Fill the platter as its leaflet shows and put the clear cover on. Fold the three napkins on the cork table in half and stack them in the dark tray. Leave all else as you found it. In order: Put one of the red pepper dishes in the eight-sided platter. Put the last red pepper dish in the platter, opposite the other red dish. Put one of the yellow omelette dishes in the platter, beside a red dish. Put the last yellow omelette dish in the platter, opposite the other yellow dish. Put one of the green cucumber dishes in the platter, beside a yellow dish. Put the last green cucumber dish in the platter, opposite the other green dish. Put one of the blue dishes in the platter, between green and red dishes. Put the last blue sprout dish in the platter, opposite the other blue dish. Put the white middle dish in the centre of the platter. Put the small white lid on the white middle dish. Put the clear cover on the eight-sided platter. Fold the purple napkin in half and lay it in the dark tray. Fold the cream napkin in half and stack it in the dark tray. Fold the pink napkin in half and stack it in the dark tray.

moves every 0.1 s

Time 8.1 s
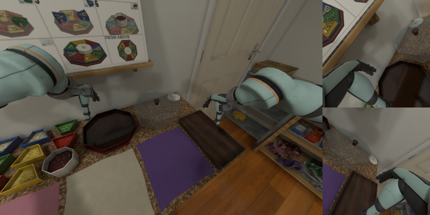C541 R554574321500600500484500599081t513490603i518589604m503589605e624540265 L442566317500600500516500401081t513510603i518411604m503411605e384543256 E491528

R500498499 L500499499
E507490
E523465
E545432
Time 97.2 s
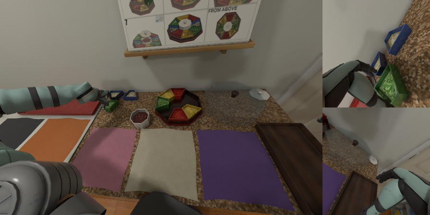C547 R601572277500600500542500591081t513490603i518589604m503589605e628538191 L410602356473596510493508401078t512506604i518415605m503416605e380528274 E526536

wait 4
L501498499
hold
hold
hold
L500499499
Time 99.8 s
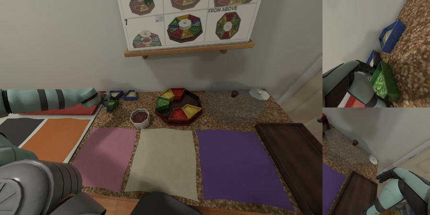C547 R601572277500600500542500591081t513490603i518589604m503589605e628538191 L411608355473596510493508401070t513502604i518419605m503420605e382528278 E526536

Lt500495500i500505500m500501500
Lt500494500i500505500
Lt500496500i500501500m500502500
Lt500491501i500504501m500504501
Lt501486501i499508501m500506500
Lt501484500i499509501
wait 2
L500496499i500509501
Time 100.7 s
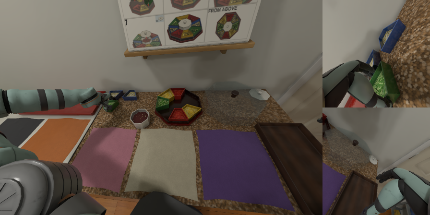C547 R601572277500600500542500591081t513490603i518589604m503589605e628538191 L411608355473596510493508401064t513498605i517422606m503422605e382528278 E526536

L500493499
L500488499
L500484499
L500480498
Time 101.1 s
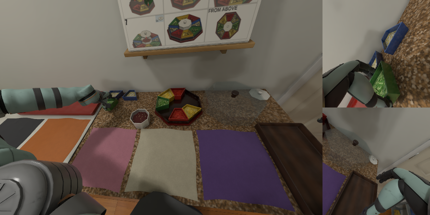C547 R601572277500600500542500591081t513490603i518589604m503589605e628538191 L411604355473596510493508401064t513498605i518422606m503422605e381528275 E526536

L503477498500501500500
L511479497500504500500
L521482494500508500500
L531487492500511500500
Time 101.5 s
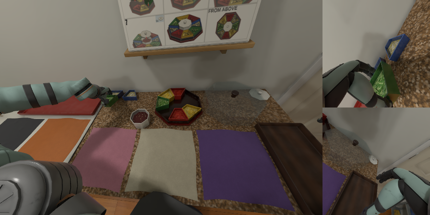C547 R601572277500600500542500591081t513490603i518589604m503589605e628538191 L416596354473596512486508401064t513498605i518422606m503422605e379528273 E526536

L539493490500513500500
L542495489500514500500t499486500i500509500m501506500
L541495489500515499500
L541495489500515499500
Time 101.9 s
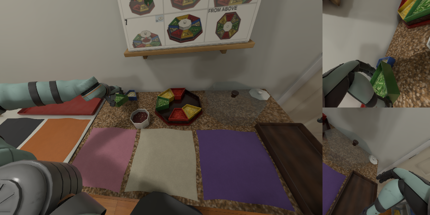C547 R601572277500600500542500591081t513490603i518589604m503589605e628538191 L434593350476596517466508406063t512498604i518422605m504422605e381527277 E526536

L541496489500515500500
L541496489500515500500
L541495490500515499500
L541496491500516499500
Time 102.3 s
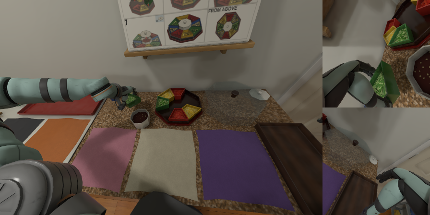C547 R601572277500600500542500591081t513490603i518589604m503589605e628538191 L452592346481596522445508417063t512498604i518423605m504422605e386526284 E526536

L540497492500516499500t501485500
L538498493500516500500
L537499494500516500500
L536499495500516499500e520496520
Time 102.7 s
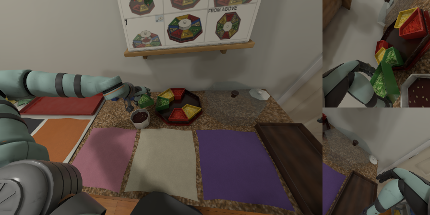C547 R601572277500600500542500591081t513490603i518589604m503589605e628538191 L470592344486596526427508432063t512498604i518422605m504422605e393525293 E526536

L535499495500516499500
L535498496500516500500
L535499496500516500500
L536499496500517499500
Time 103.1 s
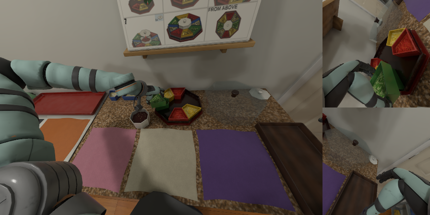C547 R601571277500600500542500591081t513490603i518589604m503589605e628537191 L486592342493596528412507452063t512498604i518422605m504422605e402523301 E526536

L536499495500517499500
L535499495500516499500
L534499496501516499500
L535500496501516499500t502485500m499505500e532492514
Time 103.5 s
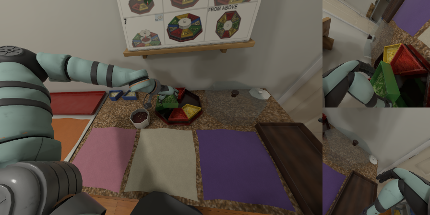C547 R601571277500600500542500591081t513490603i518589604m503589605e628537191 L502593341501596529403508476063t512498604i518422605m504422605e413523308 E526536

L535500496500515500500e537485512
L531499496500514500500e539484509
L528500494499513500500e548470502
L526500496500511499500e568451490
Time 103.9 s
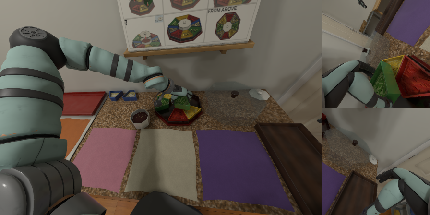C547 R601572277500600500542500591081t513490603i518589604m503589605e628537191 L515594339506596527400508496064t514498605i518422605m503422605e431514312 E526536

L521497500502509499500e571454483
L515495500501507500500e548476487
L508499496499505501500e525494495
L504500497500503500500
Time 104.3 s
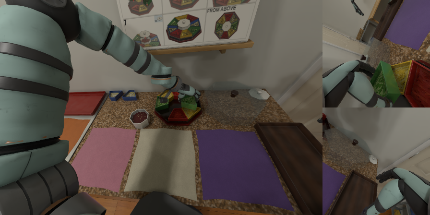C547 R601572277500600500542500591081t513490603i518589604m503589605e627537191 L523594339510596527401508509064t514498605i518422605m503422605e451501307 E526536

Lt499485500
L499498499
hold
hold
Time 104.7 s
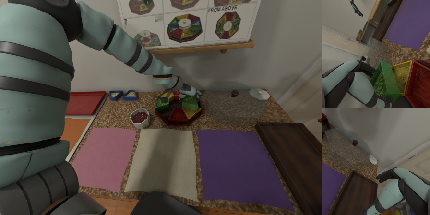C547 R601571277500600500542500591081t513490603i518589604m503589605e628537191 L525594339511596527401508511063t513498605i518422605m503422605e452501307 E526536

L500499501
L501499505e507504502
L503499510e508506503
L505500515e511508504
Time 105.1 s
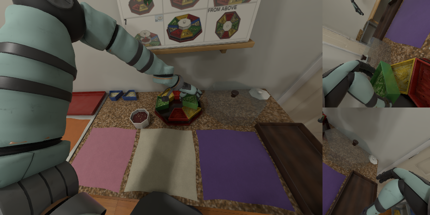C547 R601571277500600500542500591081t513490603i518589604m503589605e628537191 L526594342511596527401508511063t513498605i518422605m503422605e454502307 E526536

L506501518e513510505
L507502518e512512506
L504506511
L502509504
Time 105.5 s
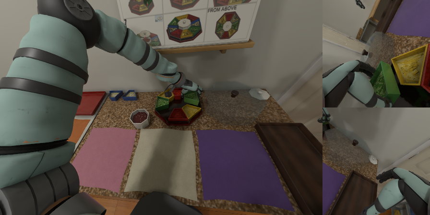C547 R601572277500600500542500591081t513490603i518589604m503589605e628537191 L529596349510596527401508511063t513498605i518422605m503422605e458506309 E526536

L501510500
L500509498
L500508498
L500506499
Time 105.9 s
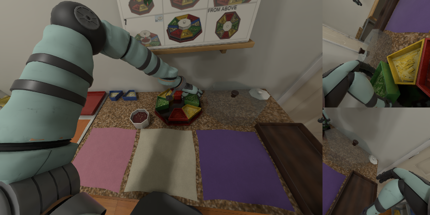C547 R601571277500600500542500591081t513490603i518589604m503589605e628537191 L529601349510596527401508511063t513498605i518422605m503422605e458510312 E526536

L499503499
L499501499
hold
hold
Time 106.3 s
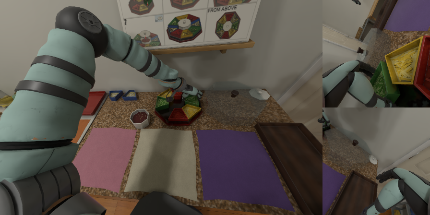C547 R601571277500600500542500591081t513490603i518589604m503589605e628537191 L530603349510596527401508511063t513498605i518422605m503422605e457512312 E526536

hold
hold
hold
L497499499
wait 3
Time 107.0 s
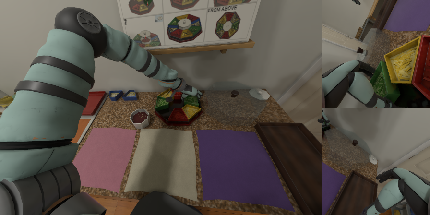C547 R601571277500600500542500591081t513490603i518589604m503589605e628537191 L529603349511596527401508511063t513498605i518422605m503422605e457512312 E526536

L500498498
L501499497
L502500496
L503500495
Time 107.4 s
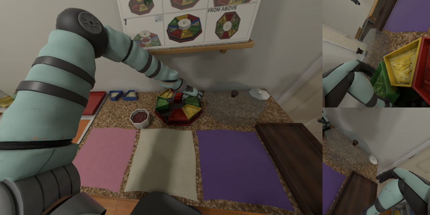C547 R601571277500600500542500591081t513490603i518589604m503589605e628537191 L530603348510596527401508511063t513498605i518422605m503422605e457512312 E526536

L504500494501499500500
L503501495
L502500496
L502500496
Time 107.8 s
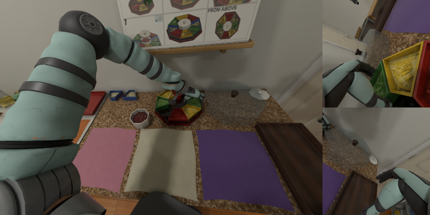C547 R601571277500600500542500591081t513490603i518589604m503589605e628537191 L532604346510595528401508510063t513498605i518422605m503422605e457513313 E526536

hold
L499500499
hold
hold
hold
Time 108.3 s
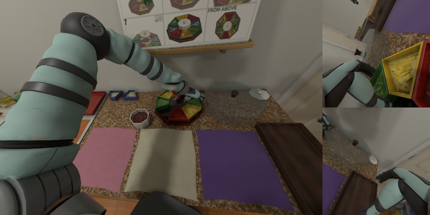C547 R601571277500600500542500591081t513490603i518589604m503589605e628537191 L532605346510596528401508510063t513498605i518422605m503422605e458514313 E526536

Lt500493501i500504501m501503500
L499499499t501500500i500500501m500501500
Lt500501500i500499500m500499500
Lt500501500i500499500m500498500
Lt500502500i500498500m500497500
Lt500502500i500497500m500497500
Lt500505500i500496500m500496500
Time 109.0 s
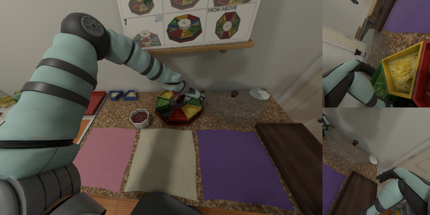C547 R601572277500600500542500591081t513490603i518589604m503589605e628537191 L532605346510596528401508510071t513502604i518418606m503418605e458514313 E526536

Lt500504500
hold
L499498499
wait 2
L499497499
L499495499
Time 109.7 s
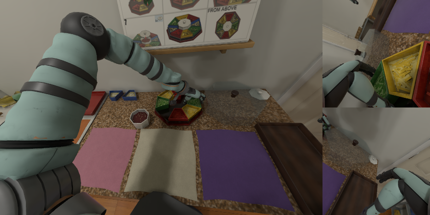C547 R601572277500600500542500591081t513490603i518589604m503589605e628537191 L532604346510595528401508510077t513506604i518416606m503416605e458513313 E526536

L499493499
L498490499
L498487499
L498486499
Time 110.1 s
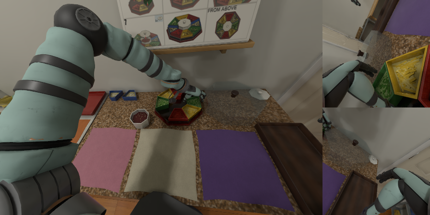C547 R601571277500600500542500591081t513490603i518589604m503589605e628537191 L532601346510595528401508510077t513506604i518416606m503416605e458510311 E526536

L491487498500497500500
L481488496500493500500
L471491494499490500500
L463494493499487500500
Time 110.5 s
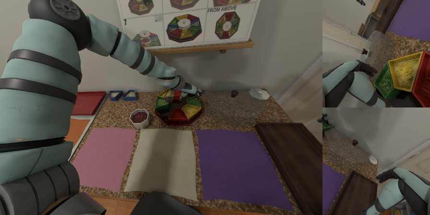C547 R601572277500600500542500591081t513490603i518589604m503589605e628537191 L527596345508595528400508503077t513506604i518416606m503416605e449506310 E526536

L460495493500486499500
L460496494499485499500e449512499
L459497498499484500500e453517497
L458498501499484500500e455519494
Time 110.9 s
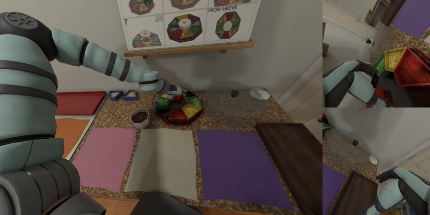C547 R601571277500600500542500591081t513490603i518589604m503589605e628537191 L507595343502596529403509477077t513506604i518416606m503416605e426511309 E526536

L458498504499484500500e460517491
L459498507499484500500e465514489
L460498508499483500500e469510487
L460498508499483500500
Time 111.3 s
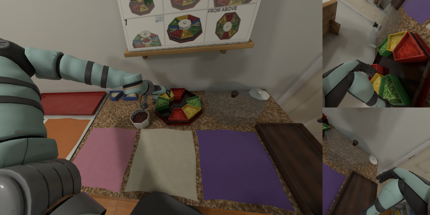C547 R601572277500600500542500591081t513490603i518589604m503589605e628537191 L489594346496596527412509454077t513506604i518416606m503416605e408518304 E526536

L461498508499483500500
L461497508500483500500e476510485
L460498508500484500500
L459498508500484499500
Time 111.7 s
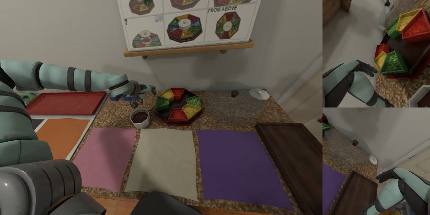C547 R601571277500600500542500591081t513490603i518589604m503589605e628537191 L471594350490596524427509433077t513506604i518416606m503416605e397522296 E526536

L460498508500483499500
L460498508500483500500
L460498509500483500500
L460498511500483500500
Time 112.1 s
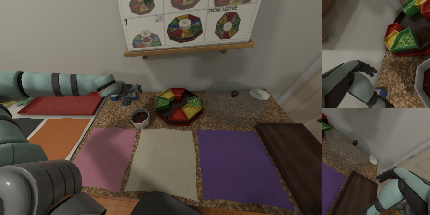C547 R601572277500600500542500591081t513490603i518589604m503589605e628537191 L453594353486597521446510416077t513506604i518416606m503416605e389525288 E526536

L459498514500484500500
L458500516500484499500
L459501520500485499500
L461502523500487500500
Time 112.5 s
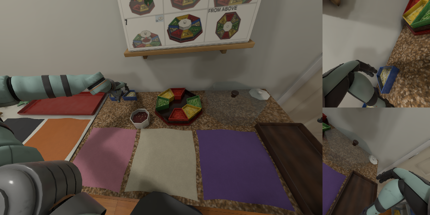C547 R601571277500600500542500591081t513490603i518589604m503589605e628538191 L435595361483597516468510406077t513506604i518416606m503416605e385526283 E526536

L464503525500489500500
L465503526500490500500
L467503525501490500500
L470504523501491500500
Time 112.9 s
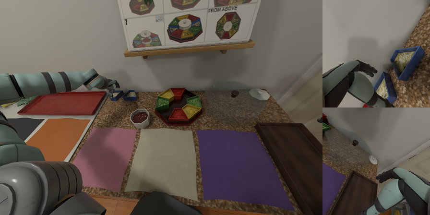C547 R601571277500600500542500591081t513490603i518589604m503589605e628538191 L419597372481597513484510402077t513506604i518416606m503416605e387526286 E526536

L480506517500494500500
L490507510
L495507504
L498506502
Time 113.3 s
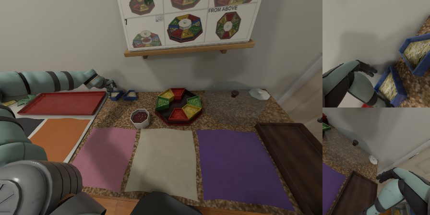C547 R601571277500600500542500591081t513490603i518589604m503589605e628537191 L412601378480597511490509401077t513506604i518416606m503416605e389527289 E526536

L499503501501500500500
L500501500
hold
hold
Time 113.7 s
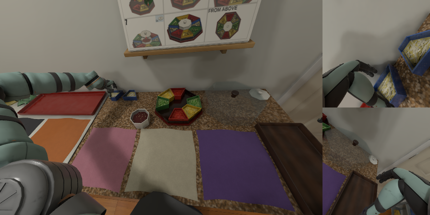C547 R601571277500600500542500591081t513490603i518589604m503589605e628537191 L412602378480597512490510401077t513506604i518416606m503416605e390527290 E526536

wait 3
L501498499
Lm501499500
hold
hold
L500499499m500499499
L500500499
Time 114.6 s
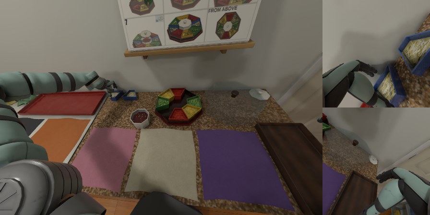C547 R601571277500600500542500591081t513490603i518589604m503589605e628538191 L413602378481597512490510401077t513506604i518416606m504416605e390527290 E526536

L500501499
L500503499
L500505499
L500506499
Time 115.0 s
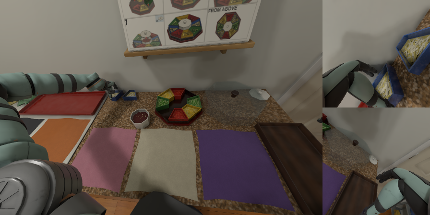C547 R601571277500600500542500591081t513490603i518589604m503589605e628538191 L412605378480597512489510401077t513506604i518416606m504416605e390528291 E526536

L500505499m500499500
L500505499
L500504499
L500503499m500499501
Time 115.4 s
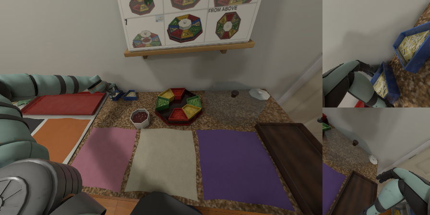C547 R601571277500600500542500591081t513490603i518589604m503589605e628537191 L413607378480597512489510401077t513506604i518416606m504416605e391528292 E526536

hold
L500500499
Lm500499500
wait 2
Lt500495500i500504500m500503500
hold
Lt500495500i500504500m500504500
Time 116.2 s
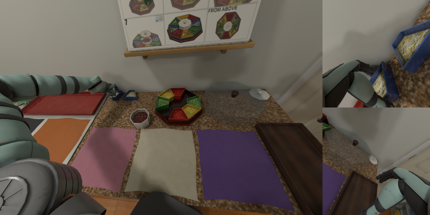C547 R601571277500600500542500591081t513490603i518589604m503589605e628537191 L413608378480597512490510401071t513502605i518419606m504417606e391529292 E526536

Lt500496500i500497500m500504500
Lt500495500m500504500
Lt500495500m500504500
Lt500498500i499502500m500500499
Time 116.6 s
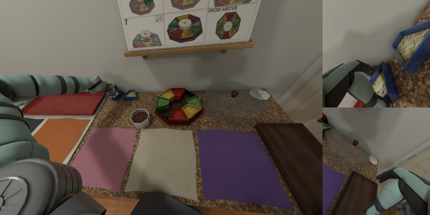C547 R601571277500600500542500591081t513490603i518589604m503589605e628537191 L413608378480597512490510401068t513499605i518416606m504420606e391529292 E526536

Lt500493501i499506501m500502500
Lt500488501i499509501m500504500
Lt500486500m500505500
Li500507501m500506500
L500497499
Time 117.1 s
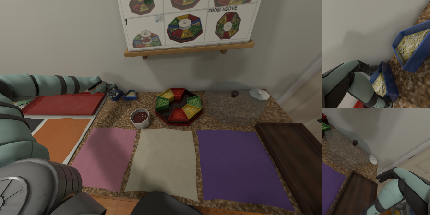C547 R601571277500600500542500591081t513490603i518589604m503589605e628537191 L413608378480597512490510401064t513497605i517420606m504420605e391529292 E526536

L500495499
L500491498
L500486497
L502482496
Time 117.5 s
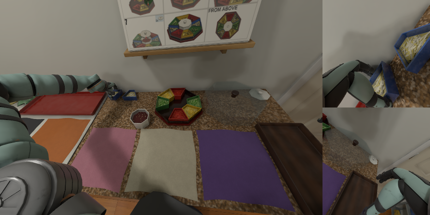C547 R601571277500600500542500591081t513490603i518589604m503589605e628537191 L412605378480597512490510401064t513497605i518420606m504421605e390528291 E526536

L504480494500501500500
L512480489500503500500
L523484480500505500500
L530487475500507500500
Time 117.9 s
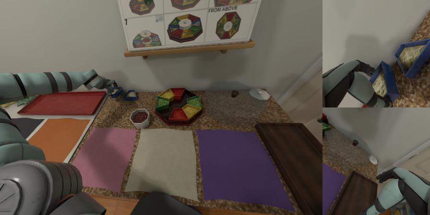C547 R601571277500600500542500591081t513490603i518589604m503589605e628537191 L418598373481597513485510402064t513497605i518420606m504421605e387527286 E526536

L533489473500507500500
L535490474500508500500
L537492476500508500500
L539493480499509500500
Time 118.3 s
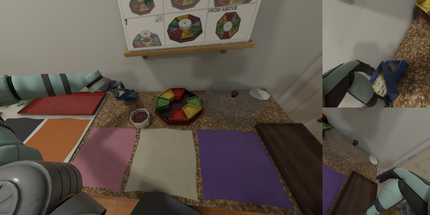C547 R601571277500600500542500591081t513490603i518589604m503589605e628538191 L433594362482597516474511404064t513497605i518420606m504421605e386526284 E526536

L541495484499510500500
L543496488500510499500
L543497491500510499500
L542498493500511500500e520494522
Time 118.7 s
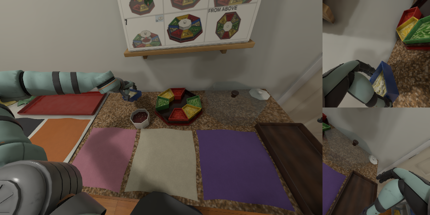C547 R601571277500600500542500591081t513490603i518589604m503589605e628538191 L452593357485597518460510409064t513497605i518420606m504421605e390526290 E526536

L543498493500511500500
L543498493500510500500
L542499493500510499500
L542498493500511499500
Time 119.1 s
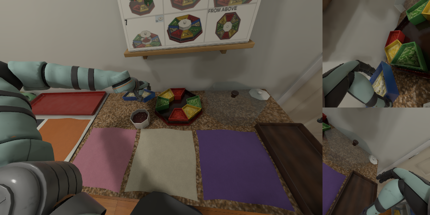C547 R601572277500600500542500591081t513490603i518589604m503589605e628538191 L471593355488597520446510416064t513497605i518420606m504421605e400524300 E526536

L542498493500511500500
L543497494500510500500e529495519
L542497494500510499500
L541498495500510499500t499487500
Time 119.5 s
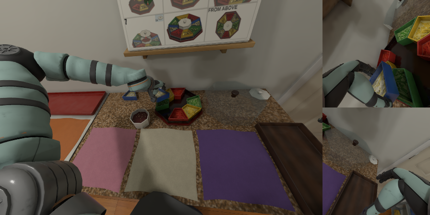C547 R601571277500600500542500591081t513490603i518589604m503589605e628537191 L490593352491597521433510426064t513497605i518420606m504421605e412522308 E526536

L539499498500508499500
L537499501500507499500
L535499504501505500500
L533500507501504500500
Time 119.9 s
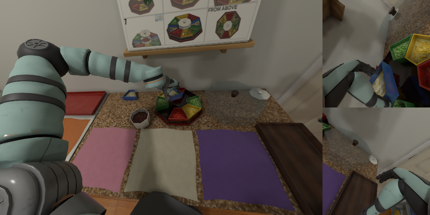C547 R601571277500600500542500591081t513490603i518589604m503589605e628537191 L505593353493597522426510433064t512497605i518420606m504421605e426522314 E526536

L531501509500503499500
L529500509500502499500
L528500509
L525500509501502499500
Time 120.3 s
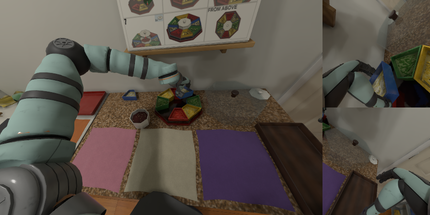C547 R601571277500600500542500591081t513490603i518589604m503589605e628537191 L521594357494597522424509436064t512497605i518420606m504421605e438524317 E526536

L520500508
L513499505
L508498503
L504498502500500500500
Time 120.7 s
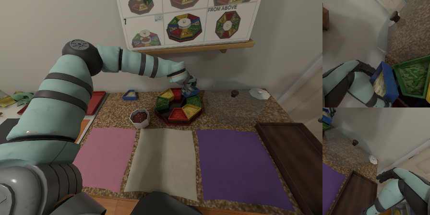C547 R601571276500600500542500591081t513490603i518589604m503589605e628537190 L528595360495597522423510437064t512497605i518420606m504421605e445526318 E526536

hold
hold
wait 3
L498499499
L497499499
